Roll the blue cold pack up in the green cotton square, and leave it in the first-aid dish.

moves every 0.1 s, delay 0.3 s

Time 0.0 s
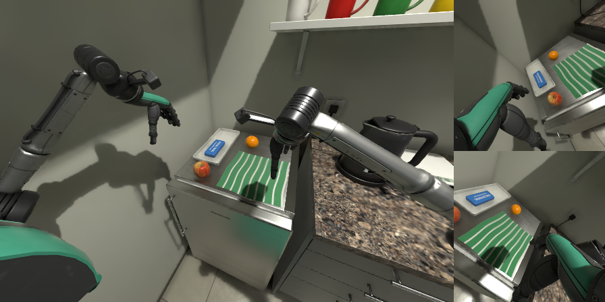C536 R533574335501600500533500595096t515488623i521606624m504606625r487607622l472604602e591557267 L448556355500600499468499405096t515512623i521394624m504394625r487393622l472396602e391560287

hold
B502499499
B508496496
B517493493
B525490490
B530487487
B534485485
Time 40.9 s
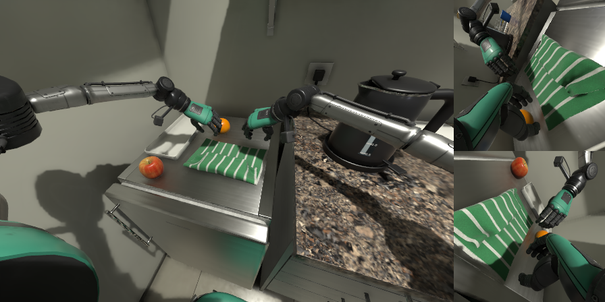C541 R523585362513591538406500533044t515517625i521576626m504576625r487577622l472579610e586543269 L476585379514591538406500533044t515483624i521423625m504423625r487423621l472421609e406522302

R502512499499498501500 L501511503498503500500
R504524498498496503500 L502522506496506499500
R506530499497495504500 L503529506495507499500
R505526500498496504500 L503526506496507499500e524508513
R502520500499497502500 L502520503e521500511
R501514499 L501512501e512498506
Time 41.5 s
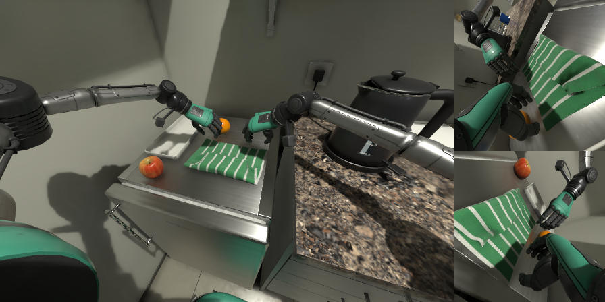C541 R524592362509593537404498529044t515517625i521576626m504576625r487577622l472579610e586549268 L477591380517593534408503538044t515483624i521423625m504423625r487423621l472421609e411527306

R500511498500500500500 L499510499e504502503
R500510499 L498511498500500501500e502503502
R500509501 L499512498i500500501e501501500
Le501502501
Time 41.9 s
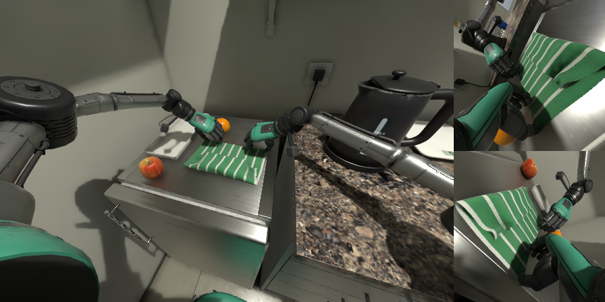C541 R525600362506593536404496526044t514517625i521576626m504576625r487577622l472579610e585553268 L478598382519593531410504542044t514483624i521423625m504423625r487423621l472421609e417527309

Rt503500500i501500500 Lt503499500
hold
Rt503503500i501497500m500497500r500496500l500499500 L498511500t503497500i502501501m500502500r500503500l500503500
R500506502499500502500t502505500i501495500m500495500r500494500l500497500 L499507500498500500500t503495500i502504500m500505500r500505500l500505500
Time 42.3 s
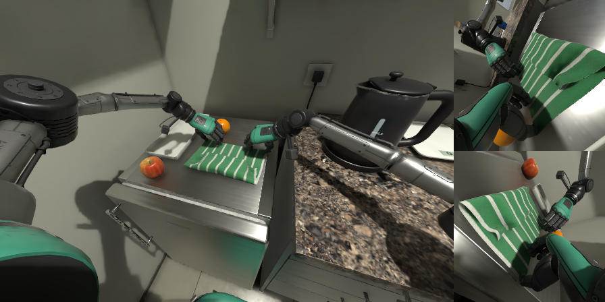C541 R525600362506593536404496526044t513517624i520576626m504576625r487577622l472579610e585553269 L478598382520593532410504542044t513484624i519425625m504423625r487423621l472421609e417526309

R499505502500500503500m500495500 L500503500498500499500t502495500l500505500
R498505502500500504500i500494500m500495500r500494500l500497500 L500502500i501505500m500505500r500505500l500505500
R498504502500500504500i500495500m500495500r500494500l500496500 Lt502495500i500504500m500505500r500505500l500505500
R498504502501499504500t503505500i500495500m500494500r500494500l500496500 L501502499499500500500t502496500i500504500r500505500l500505500
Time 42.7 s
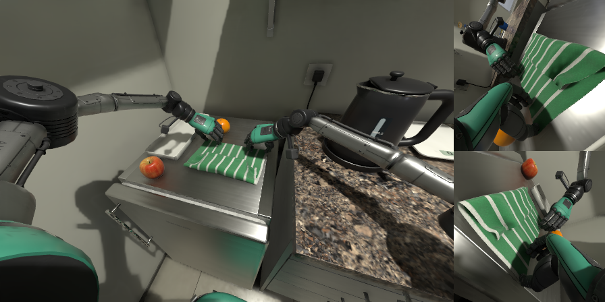C541 R525600362504593537404493527039t512518624i521572625m504571625r487571622l472576610e585553268 L478598381521593530410506542039t513482624i521428625m504428625r488428621l472426609e417527309

R497505502501499504500t503501500i500494500m500494500r500494500l500496500 L501501498499500499500t502496500i500505500m500505500r500505500l500505500
R497505501500500504500i500495500m500494500r500494500l500496500 Lt502496500i500505500m500505500r500505500l500505500
R497505501500500504500i500494500m500494500r500494500l500495500 L500501498499500499500t502496500i500504500r500505500l500505500
R497505501501500504500i500494500m500494500r500494499l500495500 L501500498499500499500t501496500i500505500m500505500r500505500l500505500
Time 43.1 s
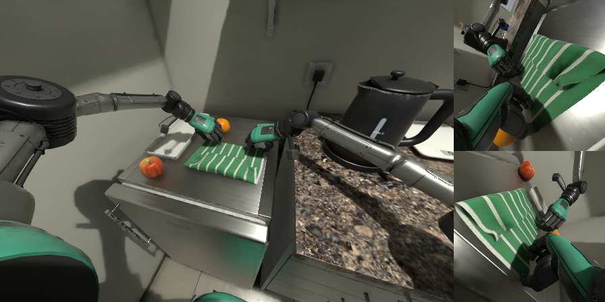C541 R524600363499593538404489526032t512518624i521565626m504564626r487564622l472571610e585555267 L478598381521593530410507542030t514478624i521433625m504434625r488434621l472432609e416526308

R497505501501500504500i500494500m500494500r500494499l500494500 L502499498499499498500t501496500i500505500m500505500r500505500l500505500
R497505501i500494500m500494500r500494500l500494500 Lt501496500i500505500m500505500r500505500l500505500
R497505501i500494500m500494500r500495500l500494500 L500500500t500496500i500505500m500505500r500505500l501505500
R496505501499500502500i500494500m500494500r500495500l500494500 L501500500t500496500i500505500m500505500r500505500l501505500
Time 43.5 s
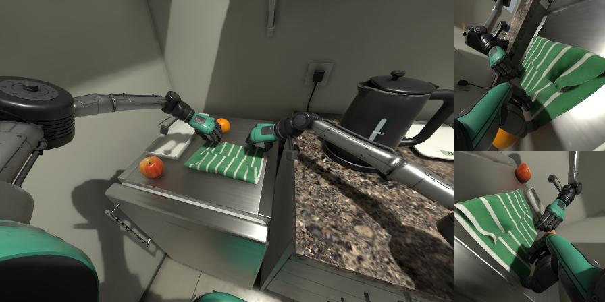C541 R523599363496592539405485526027t511515624i521558626m504557626r487556621l472565610e586556266 L479597379523593529410509542019t515473624i521439625m504440625r488441621l472438609e415526308

R496504501i500494499m500494499r500494500l501494500 L502500500t500495500i500505500m500505500r500505500l500505500
R496504500i500493498m500494499l501494500 L503499500t500495500i500505500m500505500r500505500l500505500
R496503500t505509500i499497499m500499499r501496500l500491499 Lt500495500i500505500m500505500
R497503500500499501500t505514499i499497499m501499499 L501499500t500495500i500505500m500503500
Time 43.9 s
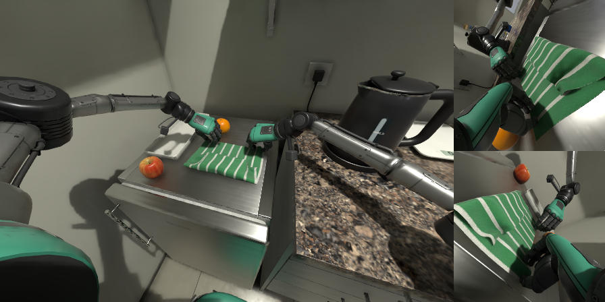C541 R522599363495592539405484526019t511516624i521551625m504550625r487550622l472557610e585556267 L480597379523593529410510541008t515468624i521444626m504446625r487447622l472445609e415526308

R498502500t505518498i499495498m501498499e500498500 L501499499t500495500
R499498500t504514498i500494498m500496499 L501496499500500501500t500495500
R500494500500500499500t503509498i500495498m500496499 L500493500501500502500t500495500
R499489500499500497500t501505499 L501489499502500503500t500495500
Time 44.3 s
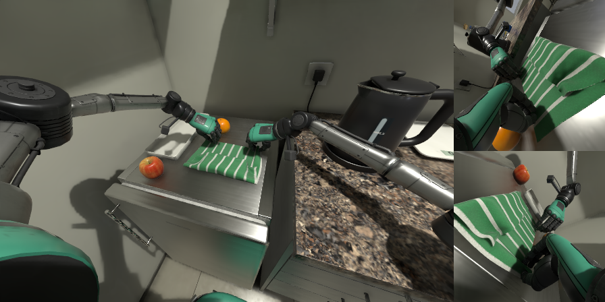C541 R521600363494592538405484526002t514530623i520546624m505547624r488547622l472549609e585556267 L480597379523593529410509542000t515463624i521449626m504449625r487449622l473447609e415526307

R499487500498500495500t500502500i500498499m500499500 L501488499502500504500t500498499i500502499
R499489500498500494500t500500501 L502488499502500505500t501494498i500504498m500502499e498493497
R499491500499501495500t500501500 L501491500502500505500t501496499i500503499m500501500
R500494500 L501495500t501496499
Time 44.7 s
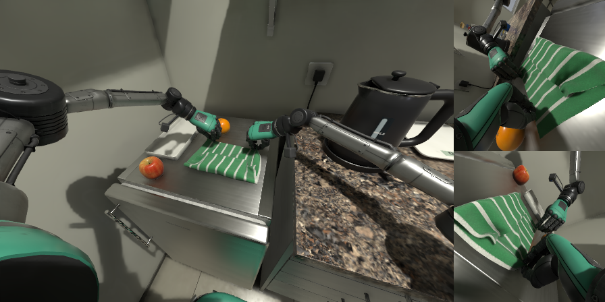C541 R521596363498593537404488526000t515531623i521545624m504546624r488547622l472549609e584552268 L480593379519593531409505542000t515460625i521449626m504449625r487449622l473447609e415523307

R500498500500500499500 Lm500501500
Rt500502500
Lm500501499
R500499499
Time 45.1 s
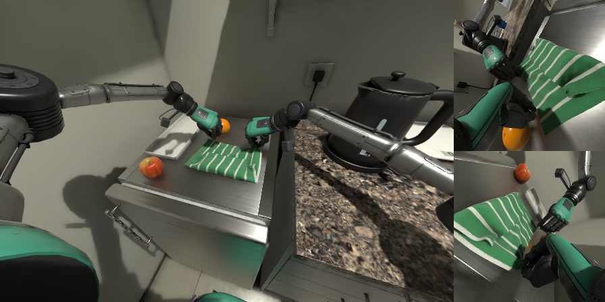C541 R521594363503593536404492526000t515530623i521545624m504546625r488547622l472549609e584550269 L481591379515593533409500542000t515459624i521449626m504450625r487449622l473447609e415521306

hold
L500499499
R500499500e502501502 Le498502500
R500498500e504505503 L500498500e497505500
Re506509504 Le495508500
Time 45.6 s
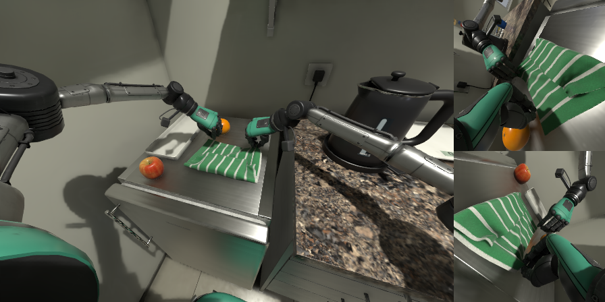C541 R521594363503593536404493526000t515531624i521545624m504546625r488547622l472549609e584550269 L481591379515593533409500542000t515459624i521449626m504451625r487449622l473447609e415521306

Re507510505 Le495509500
R500500500e507511505 L500500500e495510500
Re506511505 L500500500e496510500
R500499500e505508504 L500500500e497508500
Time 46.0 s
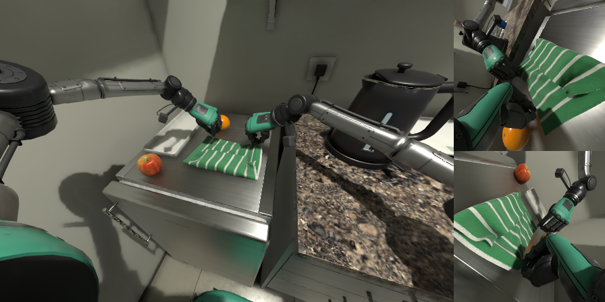C543 R520587360503593536404493526000t515531624i521545624m504546625r488547622l472549609e585547268 L480584376515593533409500541000t515459624i521449626m504451625r487449622l473447609e412518303

Re503505502 Le498505500
hold
hold
hold
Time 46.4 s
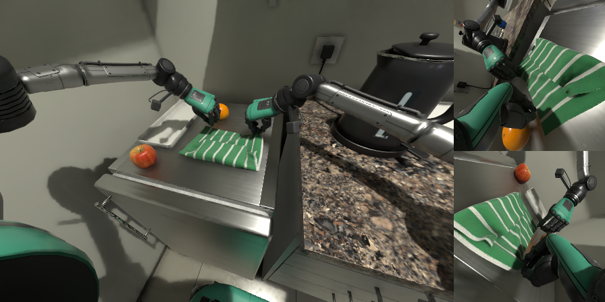C544 R518581358503593536404492526000t515531624i521545624m504546625r488547622l472549609e586543267 L478578373515593533409500541000t515459624i521449626m504451625r487449622l473447609e409514300

hold
hold
L500501500t500499499i500501499m500498500r500497500l499498500
L499502500500499499500t500509500i500490501m500492500r499488501l499491501
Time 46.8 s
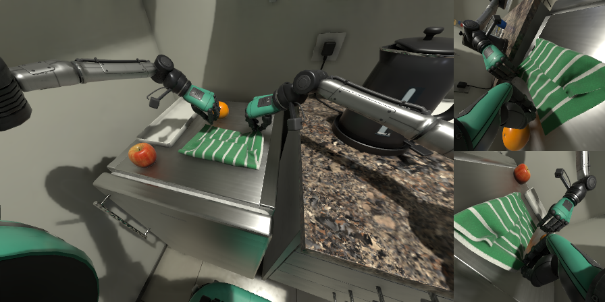C544 R518580358503593536404492526000t515531624i521545624m504546625r488547622l472549609e586543267 L478578373515593533409500541000t515459624i521449626m504451625r487449622l473447609e409514300

L499503500t500520500i500479500m500481501r500478501l499479501
L499504501499498499500t500522501i500477500m500479501r501482500
L499503501t500516500i500484499m500485500r501491499l501485499
L499503500500499499500i500492499m500490500r500493499l501492499
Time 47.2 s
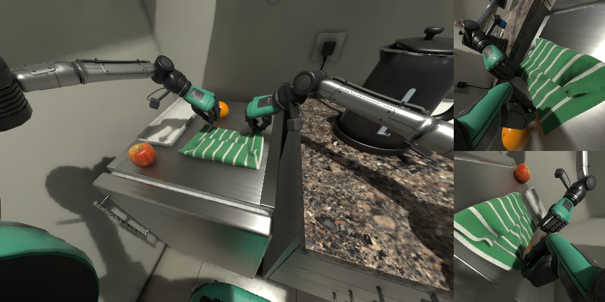C544 R518580358503593536404492526000t515531624i521545624m504546625r488547622l472549609e586543267 L478578373515593533409501540003t515463624i521444626m504446625r487442622l471442610e409515300

L499503500500499499500l501495499
L499503500
L499502500500499499500r500498500
L500502500500498499500
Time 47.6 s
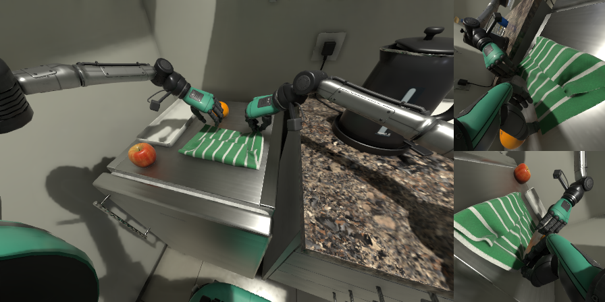C544 R518581357502593536404492526000t515531624i521545624m504546625r488547622l472549609e586543267 L478580373516593532408502539042t515482624i521424625m504426625r488426622l472423609e408516300

L500505500
L500508500
L499508500
L500508500
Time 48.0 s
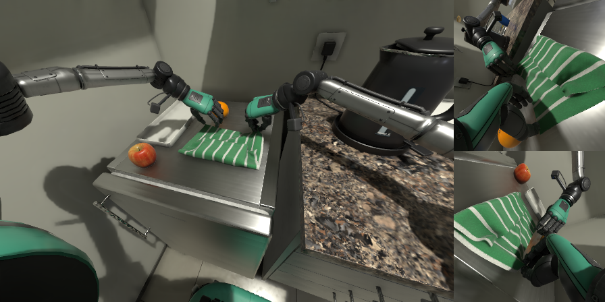C544 R518581358503593536404492526000t515531624i521545624m504546625r488547622l472549609e586543267 L477581374516593532407504537044t515483624i521424625m504424626r488423621l472421609e408516300

L500507500
L500505499
L499504499
L500505500
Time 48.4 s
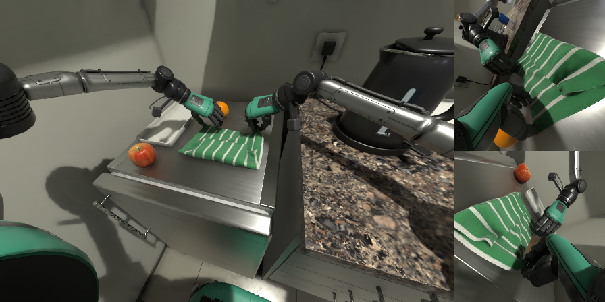C544 R518581357503593536404492526000t515531624i521545624m504546625r488547622l472549609e586543267 L477585374516593532407504537044t515483624i521424625m504424626r488423621l472421609e408518301

L500505500i500500501
hold
hold
L500506500499500499500t500495500i501504500m500505500r500505500l500505500
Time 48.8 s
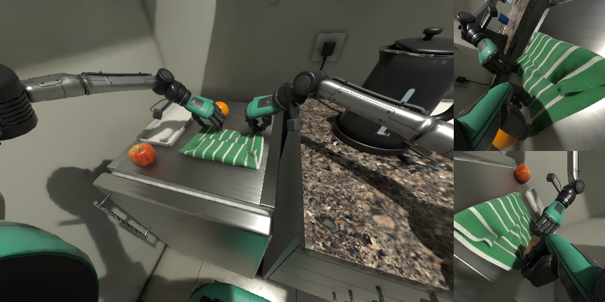C544 R518581358503593536404492526000t515531624i521545624m504546625r488547622l472549609e586543267 L478585374517593533407504537044t515483624i521424625m504424626r488423621l472421609e408518301

L500507500498500498500i501505500
L501507500498500497500m500506500r500505500l500505500
L502507500498500497500t502495500i500505500m500506500r500505500l500505500
L502507499498500497500i500505500m500506500r500505500l500505500
L503507499498501497500i500505500m500506500r500505500l500505500
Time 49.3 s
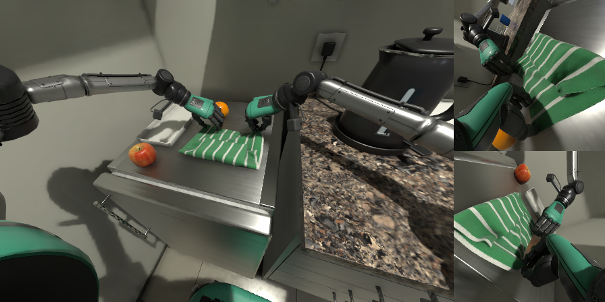C544 R518581358503593536404492526000t515531624i521545624m504546625r488547622l472549609e586543267 L478585374519593531407507537039t513482624i521427625m504428626r488428621l472426609e408519301

L504507499498501497500t504494500i500505500m500506500r500505500l500505500
L504507499498501497500i500505500m500506500r500505500l500505500
L503506499497501496500t504493500i500505500m500506500r500505500l500505500
L503506498i500505500m500506500r500505500l500505500
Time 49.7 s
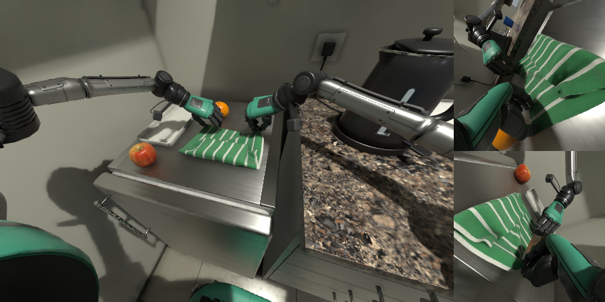C544 R518581358503593536404492526000t515531624i521545624m504546625r488547622l472549609e586543267 L479585373523592531407510537032t511482624i521434625m504436626r488433621l472431609e407520301

L504506498498500497500t505492501i500506500m500506500r500505500l500505500
L504505498498500497500t505493501i500506500m500506500r500505500l500505500
L503505498t505492500i500506499m500506499r500505500l500505500
L503505498t505489500i500506500m500506500r500505500l501505500
